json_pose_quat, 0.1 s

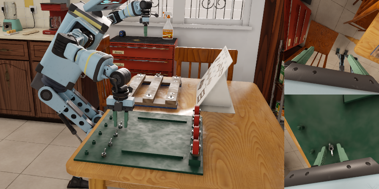R 311 -736 786, 0 0 -100, 98 -20 0, 34. L 449 377 1019, 0 0 -100, 0 -100 0, 110. Base. Camera 367 -1925 1338, 3 94 -33, 100 -2 2
{"right": {"position": [0.311, -0.736, 0.786], "rotation": [0.000, -0.774, -0.634, 0.001], "gripper": 0.034}, "left": {"position": [0.449, 0.377, 1.019], "rotation": [0.002, -1.000, 0.000, -0.002], "gripper": 0.110}, "base": [0.000, 0.000, 0.000]}

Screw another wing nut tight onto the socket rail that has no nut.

{"right": {"position": [0.310, -0.735, 0.781], "gripper": 0.035}}
